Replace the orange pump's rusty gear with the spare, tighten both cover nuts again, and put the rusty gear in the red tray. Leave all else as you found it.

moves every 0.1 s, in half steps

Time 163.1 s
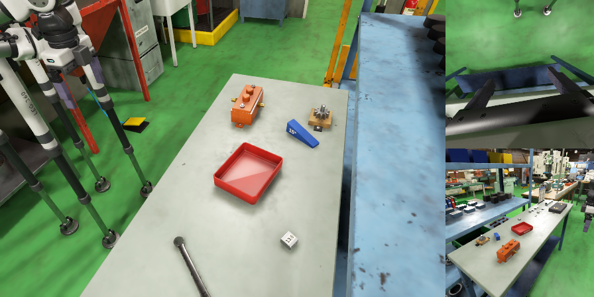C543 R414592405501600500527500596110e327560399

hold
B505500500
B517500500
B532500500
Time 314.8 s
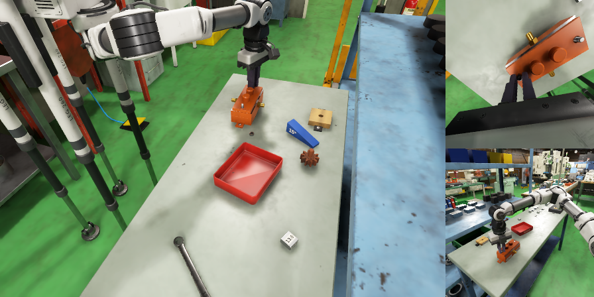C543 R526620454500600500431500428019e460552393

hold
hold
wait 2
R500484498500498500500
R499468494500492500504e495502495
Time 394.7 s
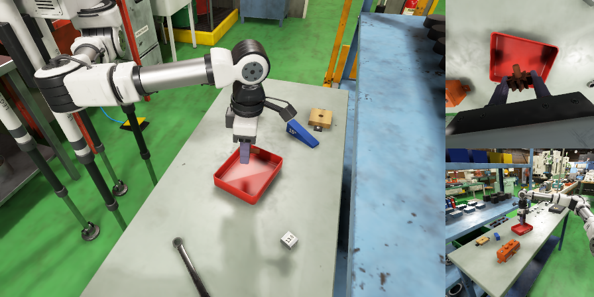C543 R514616371500600500482500402045e424568374

R501518498
R503538495
R503552495
R501556498
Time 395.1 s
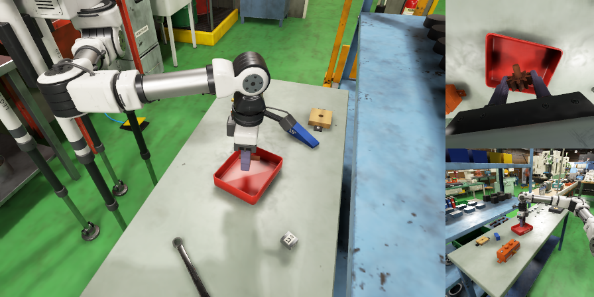C543 R514623370500600500482500402045e424572373

R500546500
R500534500500500500515
R500516500
hold
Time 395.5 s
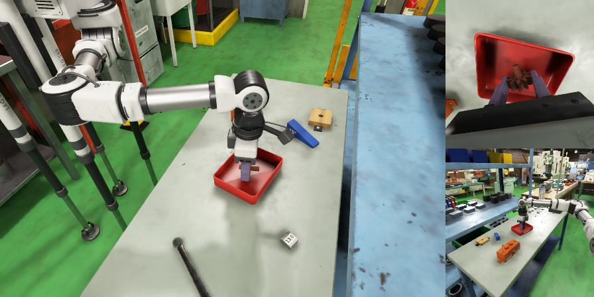C543 R515631370500600500482500402045e424575373

hold
hold
hold
hold
hold
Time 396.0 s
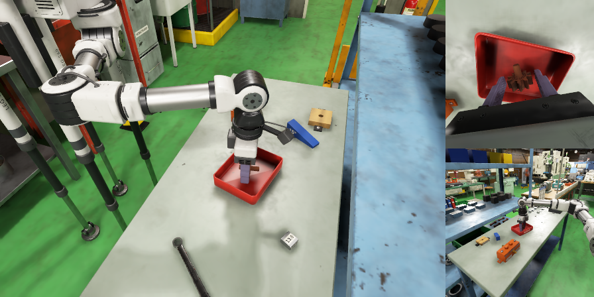C543 R514631370500600500482500402060e424575373

R500486500
R500468500
R500444500
R498424500500500500520
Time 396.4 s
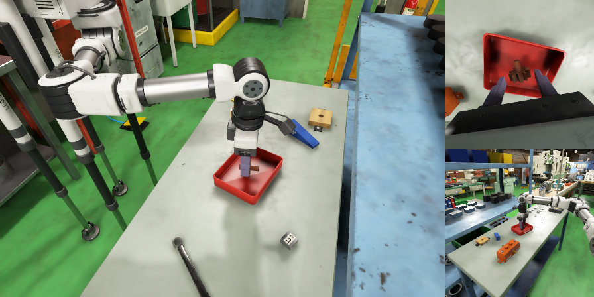C543 R514622370500600500482500402060e424572373

R486412511
R474410522
R466420529
R464436531
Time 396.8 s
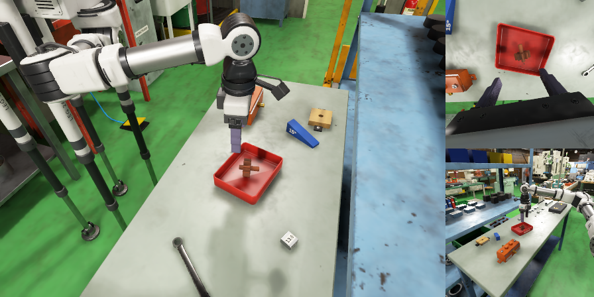C543 R509604375500600500482500402080e420563374

R469456526
R480472519
R492488508
R499496502
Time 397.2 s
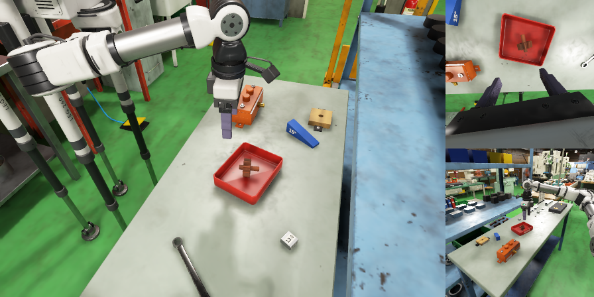C543 R505599378500600500482500402080e416559375

R500500500
hold
hold
hold
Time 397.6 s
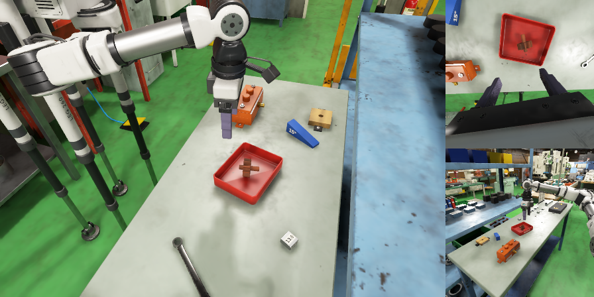C543 R505599378500600500482500402080e416559375

hold
hold
hold
hold
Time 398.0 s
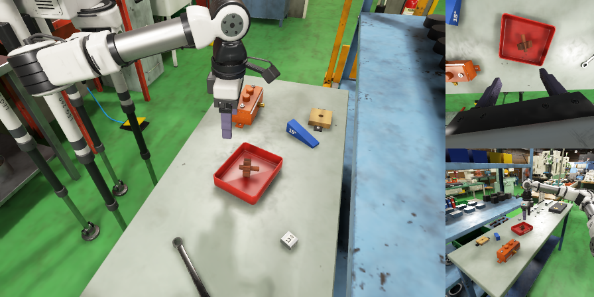C543 R505599378500600500482500402080e416559375

done
